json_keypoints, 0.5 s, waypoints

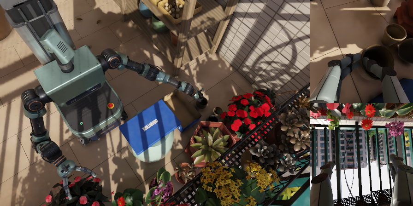R 573 -249 524, 92 14 -37, -15 99 1, 126, tips 0 -75 146, 12 74 147, -12 74 147. L 448 789 98, 31 56 -77, 87 -49 0, 2, tips 0 10 145, 12 -8 146, -12 -11 147. Camera 827 -22 1633, -33 27 -90, 59 81 3
{"right": {"points": [462.5, -266.0, 568.5, 583.2, -321.7, 523.2, 562.0, -177.2, 524.3], "thumb": [0.0, -74.9, 145.6], "index": [11.5, 73.7, 146.7], "middle": [-11.5, 73.7, 146.7]}, "left": {"points": [410.7, 722.0, 190.3, 458.0, 783.7, 98.2, 438.9, 794.5, 98.2], "thumb": [0.0, 9.8, 145.1], "index": [11.5, -7.9, 145.7], "middle": [-11.5, -10.7, 146.5]}}

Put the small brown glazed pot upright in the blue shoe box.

{"right": {"points": [462.6, -266.1, 567.9, 583.4, -321.8, 522.7, 562.2, -177.3, 524.1], "index": [11.5, 73.6, 146.8], "middle": [-11.5, 73.6, 146.8]}, "left": {"points": [414.1, 700.3, 268.2, 460.8, 762.3, 176.2, 442.9, 772.4, 176.2], "thumb": [0.0, -2.5, 139.3], "index": [11.5, -1.6, 142.9], "middle": [-11.5, -0.9, 142.6]}}
